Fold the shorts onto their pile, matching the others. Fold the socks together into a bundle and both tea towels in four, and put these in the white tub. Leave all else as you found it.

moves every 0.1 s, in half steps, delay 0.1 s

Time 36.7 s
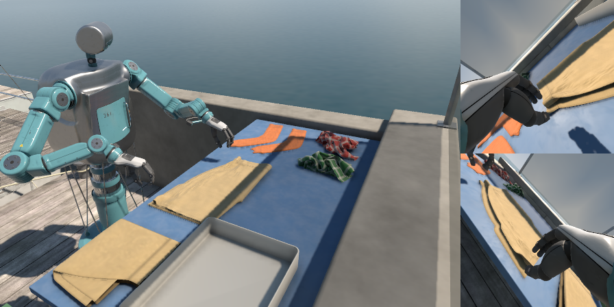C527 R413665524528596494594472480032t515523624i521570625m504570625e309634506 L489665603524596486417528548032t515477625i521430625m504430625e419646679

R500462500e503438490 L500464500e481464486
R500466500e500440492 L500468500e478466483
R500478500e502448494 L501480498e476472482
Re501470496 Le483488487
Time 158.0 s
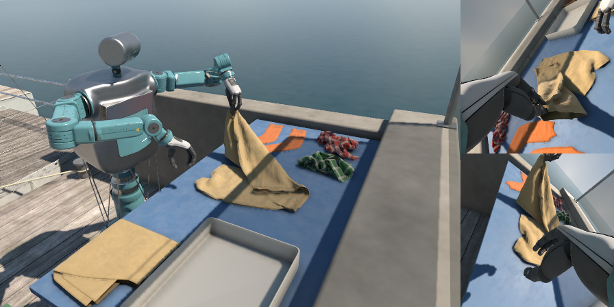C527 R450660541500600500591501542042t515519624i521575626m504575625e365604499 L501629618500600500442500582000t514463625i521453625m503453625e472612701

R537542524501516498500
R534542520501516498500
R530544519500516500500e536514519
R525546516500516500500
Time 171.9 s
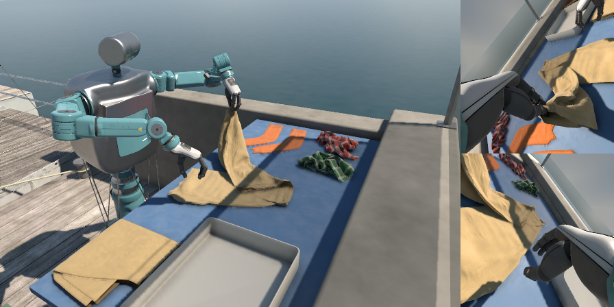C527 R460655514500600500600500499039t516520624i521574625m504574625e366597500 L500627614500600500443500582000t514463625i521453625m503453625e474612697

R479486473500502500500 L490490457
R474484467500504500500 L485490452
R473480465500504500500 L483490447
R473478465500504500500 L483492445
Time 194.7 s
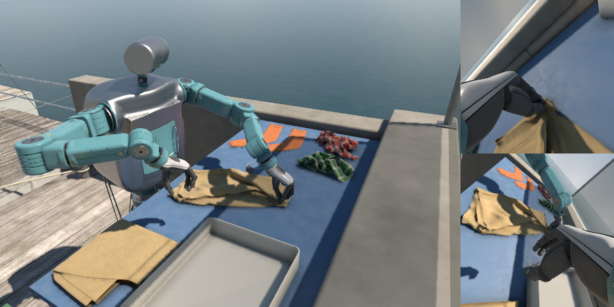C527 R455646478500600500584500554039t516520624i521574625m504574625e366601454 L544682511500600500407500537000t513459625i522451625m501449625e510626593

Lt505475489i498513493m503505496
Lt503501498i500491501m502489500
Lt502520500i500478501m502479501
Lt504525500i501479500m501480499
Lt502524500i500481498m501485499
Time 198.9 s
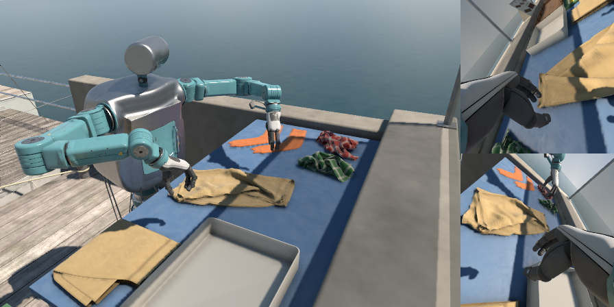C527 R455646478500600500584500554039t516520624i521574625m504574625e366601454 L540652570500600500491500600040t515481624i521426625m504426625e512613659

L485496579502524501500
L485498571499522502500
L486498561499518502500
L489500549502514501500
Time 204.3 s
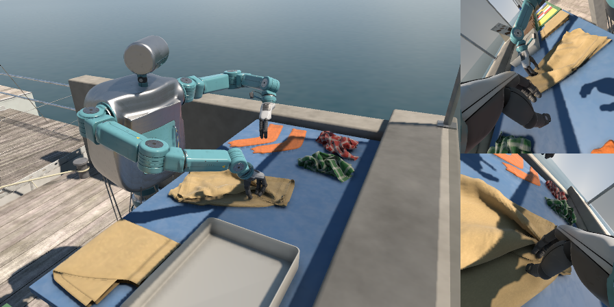C527 R519685523500600500577500564024t515527624i521566626m504566625e435621486 L534651596500600500517500598040t515481624i521426625m504426625e501609677

hold
R500500500501500498500t500505500i500494500m500495500
R500500500501500496500
R500502500503500497500i500494500m500495500
R500502500503500497500t500504500i500493500m500495500
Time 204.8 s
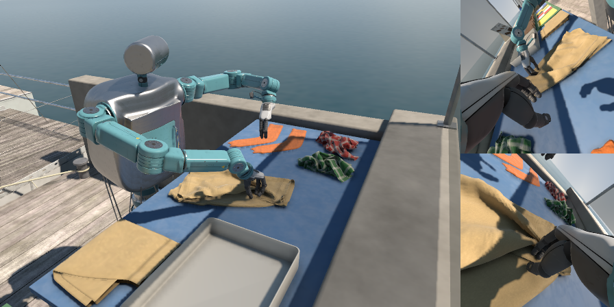C527 R519685523502600501577498564015t515532624i521561626m504562625e435621485 L534651596500600500517500598040t515481624i521426625m504426625e501609677

Ri500494500m500495500
R502500501501500496500t500504500i500493499m500494499
R502500501503500497500t500504500i500493499m500494499
R502502501503500497500t500504500i500494499m500495500
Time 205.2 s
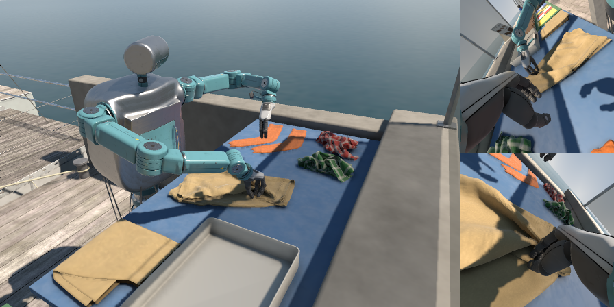C527 R519685524504600503577495564003t515536624i521553626m504555625e434622485 L534651596500600500517500598040t515481624i521426625m504426625e501609677

R499502502503500497500t500504500i500495499m500496500
R499500502t500504500i500495499m500495500
R502500501503500497500t500504500m500495500
Rt500505500m500495500
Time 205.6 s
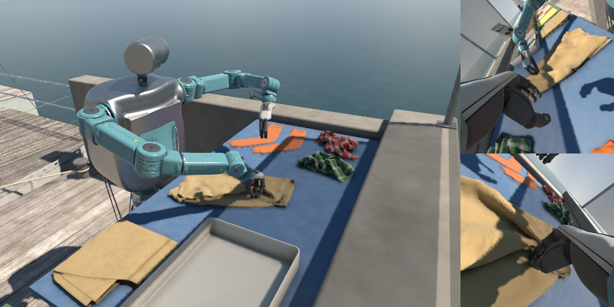C527 R519685524506600504577493564000t515539625i521550625m504550625e433623484 L534651596500600500517500598040t515481624i521426625m504426625e501609677

R500502500501500498500t500506500
R500500500t500507499
Rt500508499i500499500
Rt502516494i499490496m501495498
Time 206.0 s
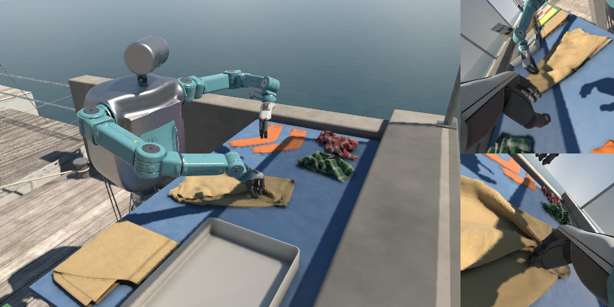C527 R520685524507600505576491564000t515540626i521550625m504547626e433623484 L534651596500600500517500598040t515481624i521426625m504426625e501609677

R500500500t503529486i497481491m501491495
R500492500500496500500t505540479i496474486m501487492
R498484499500492500500
R497476497500488500500t506536481m502489493
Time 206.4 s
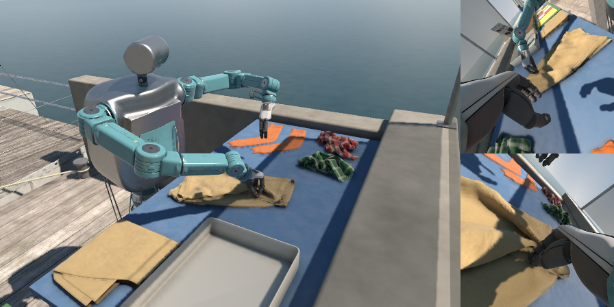C527 R519683524507600505575491566000t513547624i522548625m504546625e433623484 L534651596500600500517500598040t515481624i521426625m504426625e501609677

R495470494502486501500
R494468492502482501500
R491474487500478500500
R490486478500474500500t502497500i499502500m500504500
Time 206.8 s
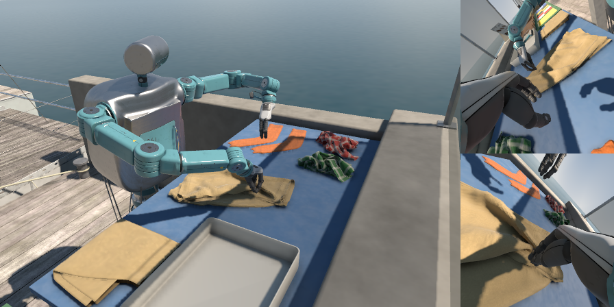C527 R518677522506600507565491575000t513547624i522548625m504546625e433622483 L534651596500600500517500598040t515481624i521426625m504426625e501609677

R488496471500472500500t502496500
R486500464499472502500i499501500
R485500460499472502500t502514494i498489495m500497498
R486504462500474500500t503520492i498485494m501495497
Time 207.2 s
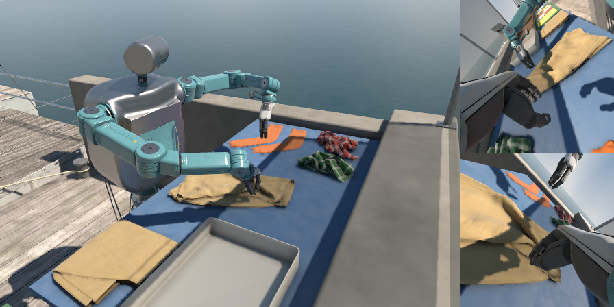C527 R516676516504600508551491586000t514544624i521552626m504549625e434623485 L534651596500600500517500598040t515481624i521426625m504426625e501609677

R488510469500476500500t502512496i499491497m500498499
R492518477500482500500t502502499i501496499m500501500
R496522484500488500500t501499500i502498500m499502501
R497522489500492500500t501498499
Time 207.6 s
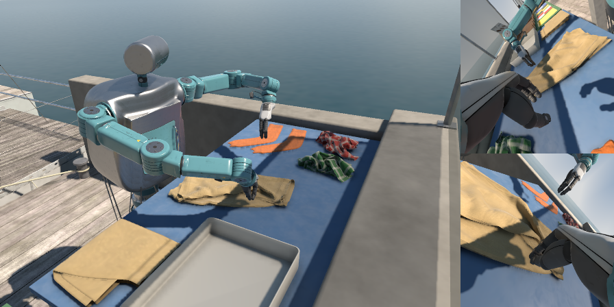C527 R513679510503600509537490592000t514545624i521552626m504549625e437623489 L534651596500600500517500599040t515481624i521426625m504426625e501609677

R498516491t500500499
R499510496498498499500i500499499
Rt501503499i500499499
R500500500t501503499
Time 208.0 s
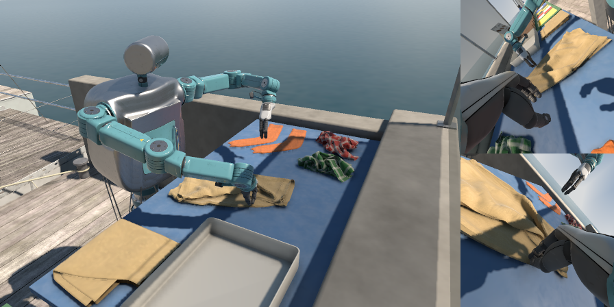C527 R513682508504600509534491594000t513542623i521550625m503550625e439624494 L534651596500600500517500598040t515481624i521426625m504426625e501609677

Rt501503499
Rt501502499i501502501
R501496502499504502500t501497500i501506501m500504500
R504492507499508502500t501488501i501510501m500511501
R504488514498514501500t501482500i501516500m500515500
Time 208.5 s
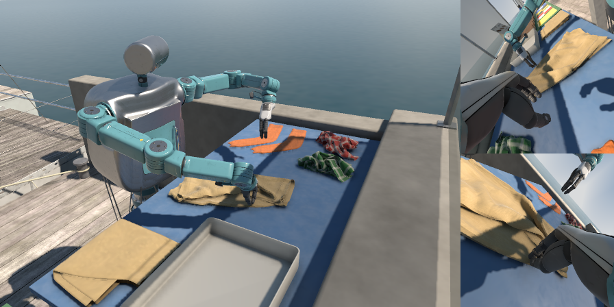C527 R513681509503600508536491593000t513541623i522551626m503553625e439624493 L534651596500600500517500598040t515481624i521426625m504426625e501609677

R505488518495520503500t500484500i500518500m501514500e479490460
R507488525495524503500t500491500i500513500
R510490530495528503500i499506500
R511492533498528501500t501500501
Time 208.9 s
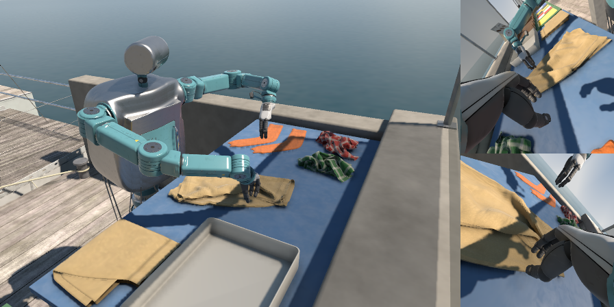C527 R515679513502600504550495587030t514524624i522569626m504568625e435623486 L534651596500600500517500598040t515481624i521426625m504426625e501610677

R514498531500528500500
R515506534501528498500i500499500
R516510532501526498500
R512512524502524499500t501501500i499499499
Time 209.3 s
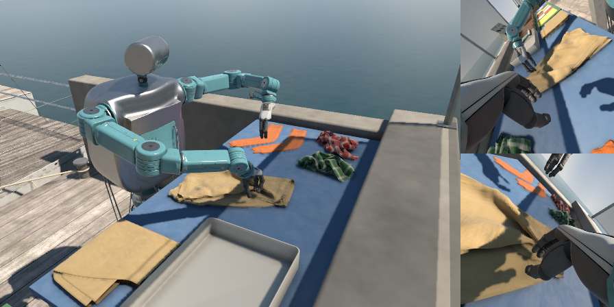C527 R517679520503600503566496575030t515524624i522569626m504568626e434621484 L534651596500600500517500599040t515481624i521426625m504426625e501610677

R507516517502520499500
R503520509
R501522502502502499500
R502520501
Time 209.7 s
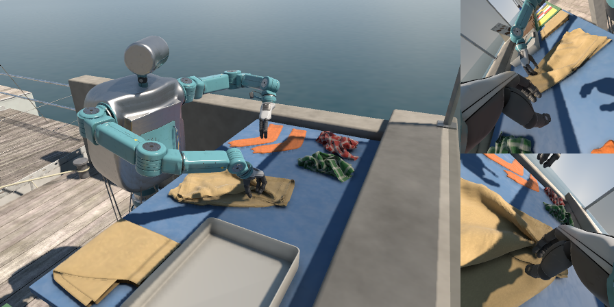C527 R519683523504600504574494567029t515525624i521569625m504568626e434623484 L534651596500600500517500598040t515481624i521426625m504426625e501610677

R502516501501500498500
R499508502
hold
R500504500t500501500
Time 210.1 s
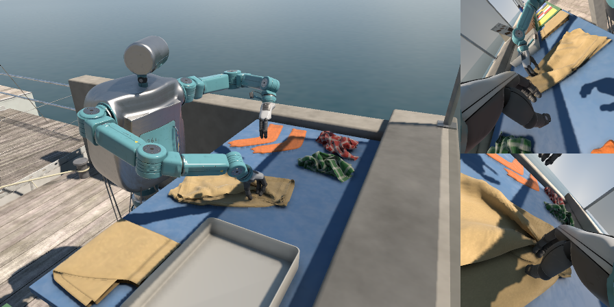C527 R519685523505600504574494567029t515525624i521569625m504568625e433624485 L534651596500600500517500598040t515481624i521426625m504426625e501610677

hold
Rt500503500i500498500m500497500
R500504500501500498500t500505500i500496500m500495500e500496500
R500504500502500499500t500505500m500495500
R500504500502500499500t500505500i500496500m500495500
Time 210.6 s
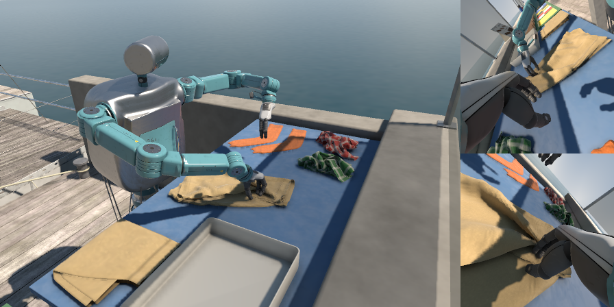C527 R519685523505600505574493567024t515527625i521566625m504565626e434623485 L534651596500600500517500598040t515481624i521426625m504426625e501610677

R501504502502500499500t500505500i500496500m500495500
Rt500505500m500494500
R502506501501500498500t500506499i500496500m500494499
R502506501501500496500t500506499i500496500m500494499
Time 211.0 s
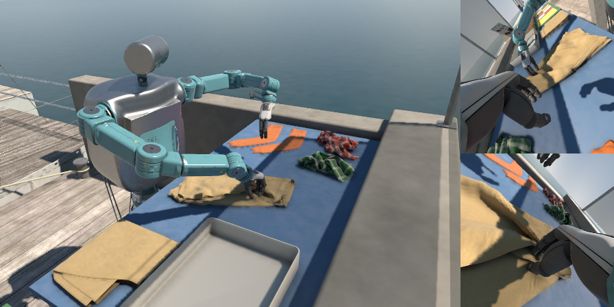C527 R520685524507600506574491566013t515532625i521561625m504559626e433624485 L534651596500600500517500598040t515481624i521426625m504426625e501609677

Rt500506499i500496500m500494499
R500506500502500499500i500495500m500495500
R500506500502500499500t500505500i500495500m500495500
R500506500502500499500t500501500i500495500m500494500
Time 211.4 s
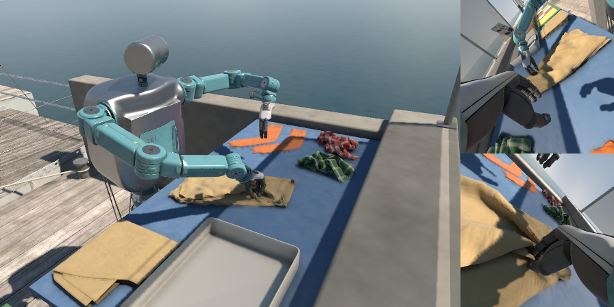C527 R520685524508599507574489566007t516534625i521557626m504555626e433624484 L534651596500600500517500598040t515481624i521426625m504426625e501609677

R500506500t500501500i500494500m500494500
R502508501502500499500i500493499m500497499
Ri500492498
Rt500511497m500495498
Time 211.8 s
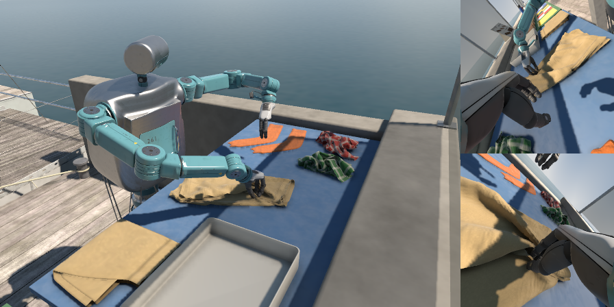C527 R521685525510599509574487566005t515532625i521552626m504552626e433625484 L534651596500600500517500598040t515481624i521426625m504426625e501609677

Rt502524492i499487495m501491496
Rt504535484i498480489m501487493
R498508499t504538481i497477487m501486492
hold
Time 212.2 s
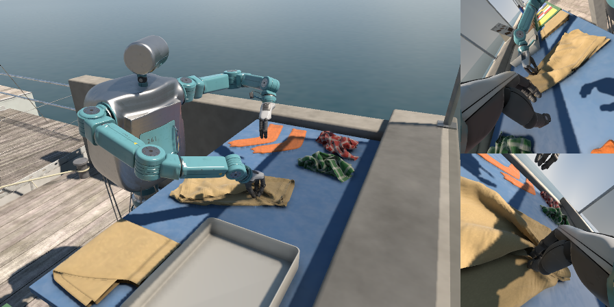C527 R521685525510599509574486566000t516535625i521551625m505549626e432625484 L534651596500600500517500598040t515481624i521426625m504426625e501609677

hold
R497500497500498500500
R497492497500496500500m500487492
R495482494500494500500i497476487
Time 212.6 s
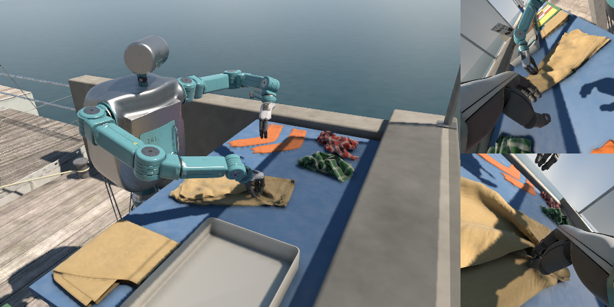C527 R520684524510599509573486567000t516536624i521551625m505550626e432625484 L534651596500600500517500598040t515481624i521426625m504426625e501609677

R496470493500494500500m500486492
R496464493500494500500t504537482
R496466493500494500500
R496474493
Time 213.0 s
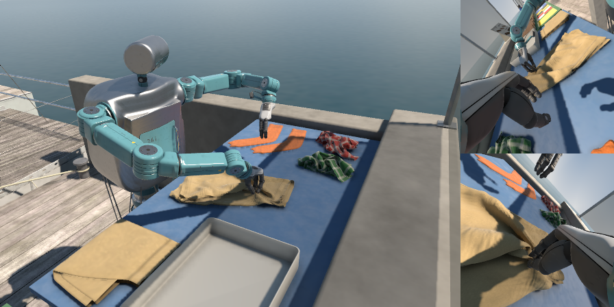C527 R519678523510599510570486570000t516536624i522551625m505550626e432623482 L534651596500600500517500598040t515481624i521426625m504426625e501609677

R497480495500496500500
R499490498
hold
Rt504537481
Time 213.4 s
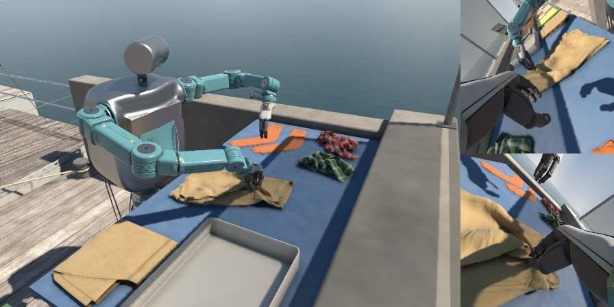C527 R519675522510599510569486571000t516536625i522551626m505550626e431621481 L534651596500600500517500599040t515481624i521426625m504426625e501609677

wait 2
R500510500
R500518500
R498522499
R498522499
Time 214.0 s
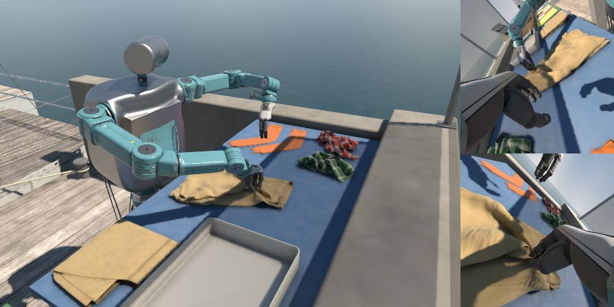C527 R519677522510599510569486571000t516536625i522551625m505550626e431623482 L534651596500600500517500598040t515481624i521426625m504426625e501609677

R498524499
R500522500
R500514500
Re502496499
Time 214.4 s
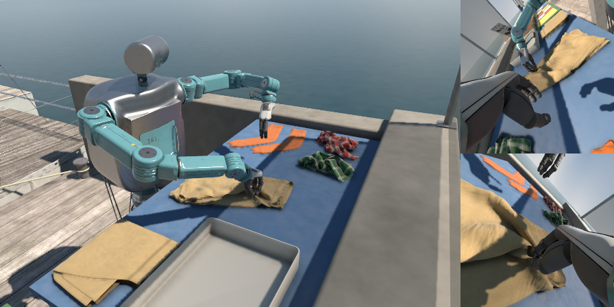C527 R519682522510599510569486571000t516536625i522551625m505550626e431626483 L534651596500600500517500598040t515481624i521426625m504426625e501609677

hold
hold
hold
hold
hold
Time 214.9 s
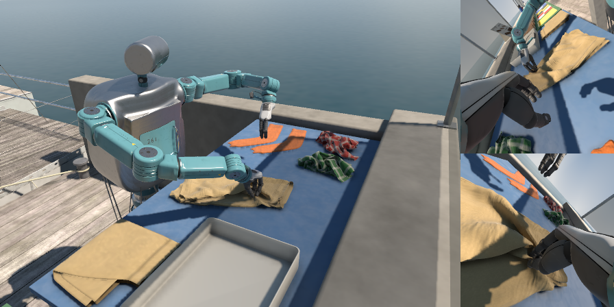C527 R519682522510599510569486571000t516536625i522551625m505550626e431625482 L534651596500600500517500598040t515481624i521426625m504426625e501610677

hold
Rt504536482m500486492
Rt503531486i497481491m500490494
Rt501514495i499496497m499502498
Rt500496499i499514501m499513500
Rt499491500i499514500m498516500
Rt499488501i499514500m499515500
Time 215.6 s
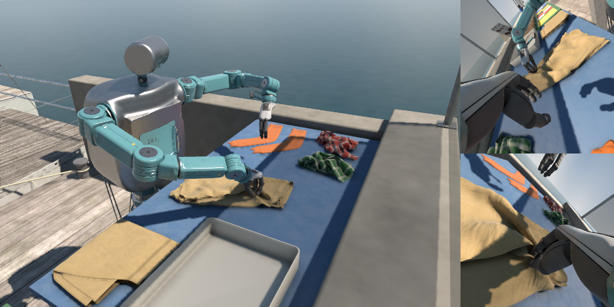C527 R519682522510599510569486571005t516537623i521558626m505557625e431625482 L534651596500600500517500598040t515481624i521426625m504426625e501610677

Rt499492501i500506500m500506500
Rt500498500i500502500
Ri500499500
hold
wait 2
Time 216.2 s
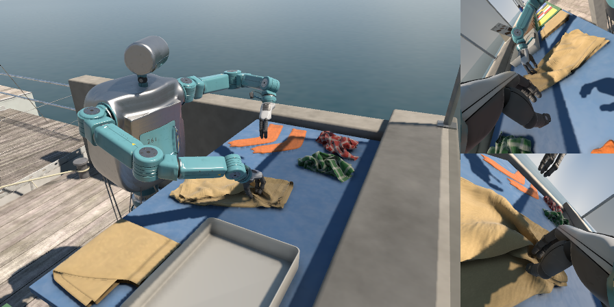C527 R519682522510599510569486571023t515528624i521566626m504566625e431625482 L534651596500600500517500598040t515481624i521426625m504426625e501610677

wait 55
R500498500502500501500t500503500i500495500m500496500
Rt500505500i500494500m500495500
Ri500494500m500495500
R500498500501500498500t500504500i500494500m500495500
Rt500504500i500494500m500495500
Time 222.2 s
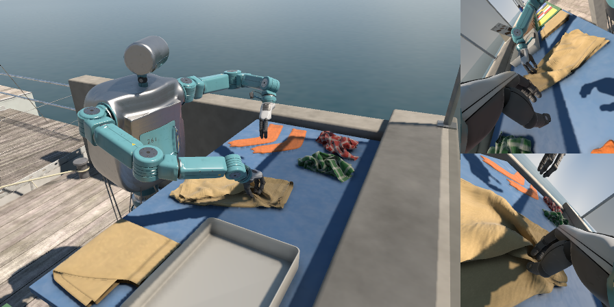C527 R519682522509599511569486571013t515532624i521560626m504561625e431625482 L534651596500600500517500598040t515481624i521426625m504426625e501610677

Rt500504500i500494500m500495500
R499498502502500499500t500504500i500493500m500495500
Rt500504500i500493499m500495500
Rt500505500i500493498m500495500
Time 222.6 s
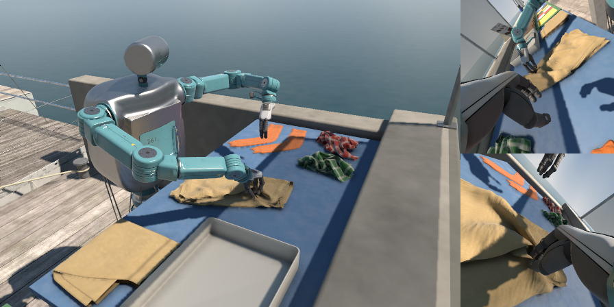C527 R519682522511599512569484571004t515536624i521554626m504556626e431625482 L534651596500600500517500598040t515481624i521426625m504426625e501610677

R500498500501500498500t500505500m500494500
Rm500494499
Rt500509497i499495498m500497498
Rt502524491i498485494m500493496
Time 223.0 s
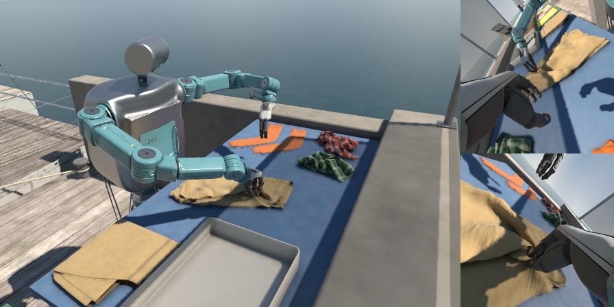C527 R519681522512599512569483571000t515536626i522551626m504551626e430626481 L534651596500600500517500598040t515481624i521426625m504426625e501610677

R498500499502500501500t504536483i497477489m501489493
Rt505539480i496474486m501487493
R500500500
hold
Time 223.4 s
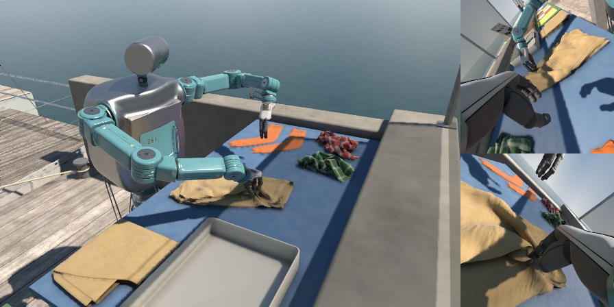C527 R518681522511598513569483571000t515537625i522550626m506550625e430626481 L534651596500600500517500598040t515481624i521426625m504426625e501610677

hold
hold
R497488497498496499500
R496478493498492499500
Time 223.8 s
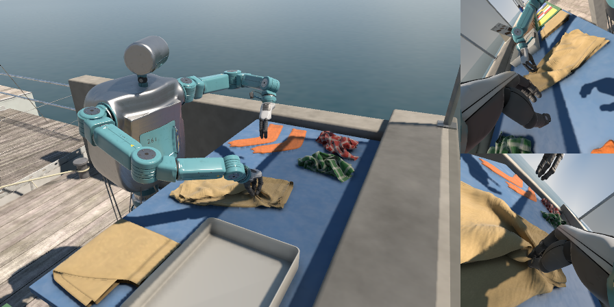C527 R518680522511599513568483571000t515537625i522550626m505550625e430626481 L534651596500600500517500598040t515481624i521426625m504426625e501610677

R495472488500490500500
R495472488500490500500
R495472488500490500500
R495474488500492500500
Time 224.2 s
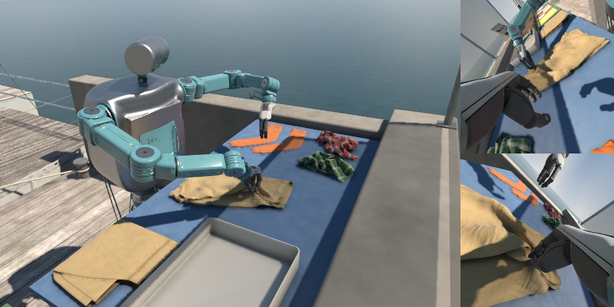C527 R517674520511599513562483576000t515537625i522550626m505550625e430623480 L534651596500600500517500598040t515481624i521426625m504426625e501610677

R496484493500494500500
hold
hold
hold
hold
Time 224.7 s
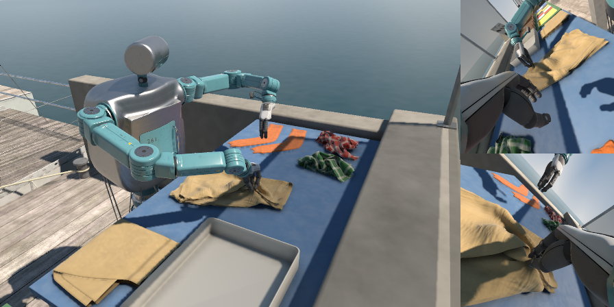C527 R517673519510599514560483578000t515537625i522550626m505550625e430623480 L534651596500600500517500598040t515481624i521426625m504426625e501610677

hold
R501512498
R499524498498500501500
R499530498
R499528498498502501500
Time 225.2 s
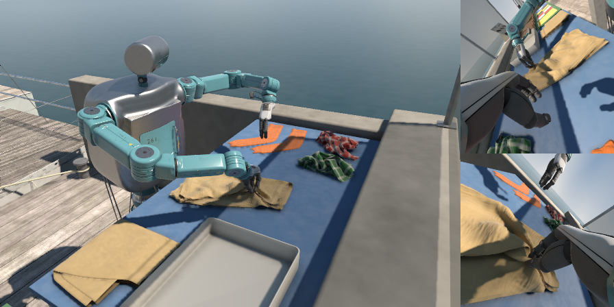C527 R517677519510599513560484578000t515537625i522550626m505550625e430625481 L534651596500600500517500598040t515481624i521426625m504426625e501610677

R501528498498502501500
R501528498497500503500
R500518500498500501500
hold
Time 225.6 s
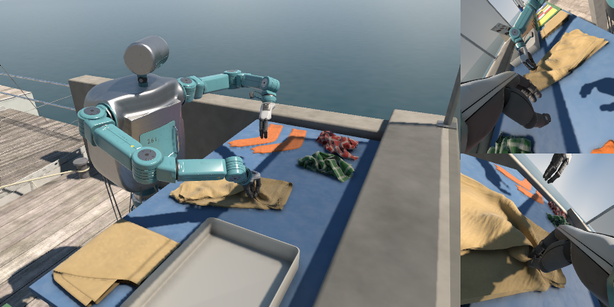C527 R517682518509599511561486578000t515537625i522550626m505550625e431627482 L534651596500600500517500598040t515481624i521426625m504426625e501610677

R498500499
hold
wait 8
Ri496476487m500488493
Rt503526488i497487493m499497496
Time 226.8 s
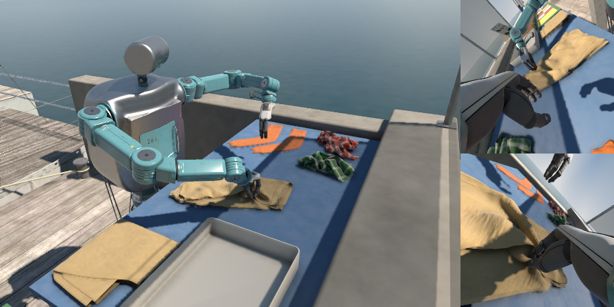C527 R516682518509599511561486578000t515537625i522550626m505550625e430627482 L534651596500600500517500598040t515481624i521426625m504426625e501610677

Rt501500497i499509500m499513500
Rt501481499i501524500m500525501
Rt503476500i503523500m501521500
Rt501479501i502520500m501517500
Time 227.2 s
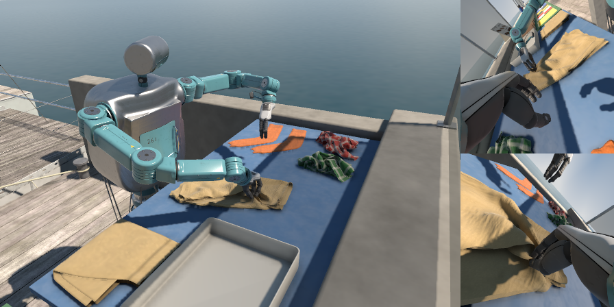C527 R516682518509599511561486578009t514536623i519559625m504561625e430627482 L534651596500600500517500598040t515481624i521426625m504426625e501610677

Rt500491501i501508500m500507500
Rt500499500i501502500
Rt500501500
hold
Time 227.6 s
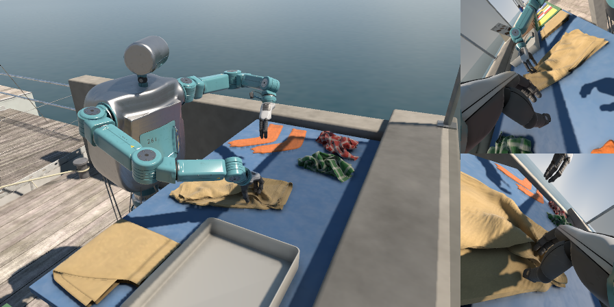C527 R516682518509599511561486578045t515517624i521577626m504577625e430627482 L534651596500600500517500598040t515481624i521426625m504426625e501610677

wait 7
R499494498498502501500
R495486494496502505500e502478494
R493478489494504507500
R489472488491508508500
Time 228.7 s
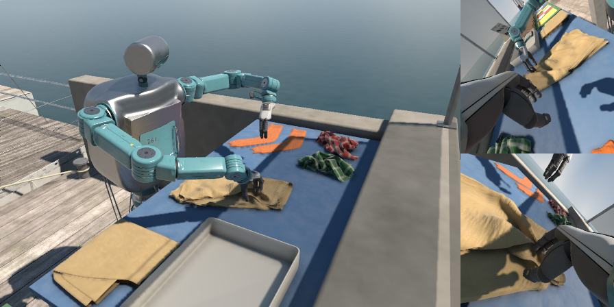C527 R516679517506599508563490577045t515517624i521577626m504577625e430623481 L534651596500600500517500598040t515481624i521426625m504426625e501610677

R480466484494514507500
R472458481496518505500
R461450478497522503500
R451446477497524503500e450442450
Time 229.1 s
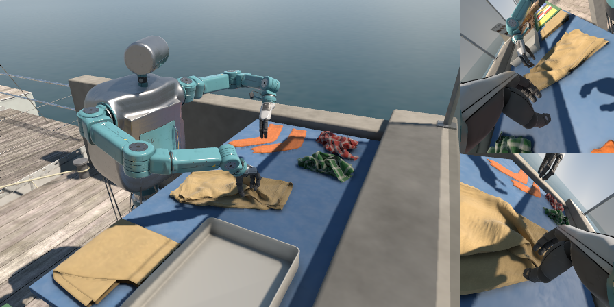C527 R511672513503600504571495570045t515517624i521577626m504577625e427617476 L534651596500600500517500598040t515481624i521426625m504426625e501610677

R444446477499526504500e445438452
R440452478498526506500
R438462477498524506500
R438470475499524504500
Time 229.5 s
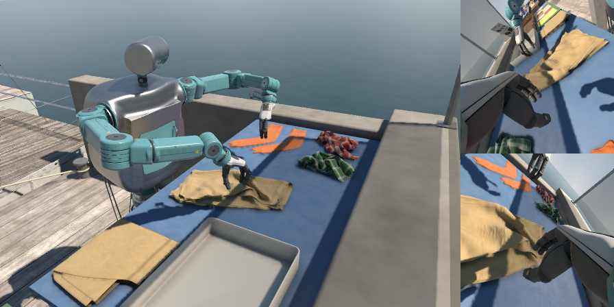C527 R497660508501600501584499554045t515517624i521577626m504577625e412603464 L534651596500600500517500598040t515481624i521426625m504426625e501610677

R437476473499522502500
R438480471499520502500
R434484470499518502500e434476478
R434486470499518502500
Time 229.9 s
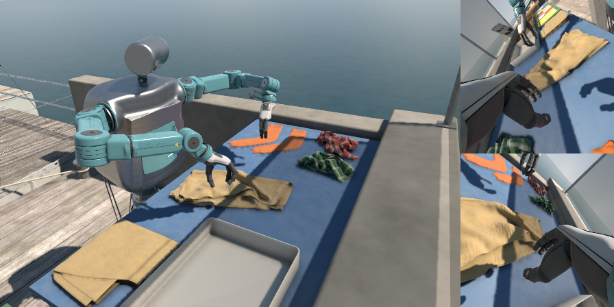C527 R485656502501600500591499542045t515517624i521577626m504577625e402599459 L534651596500600500517501598040t515481624i521426625m504426625e501610677

R438488471499518502500
R443492473500514500500
R452496477502512501500
R461498482501510502500
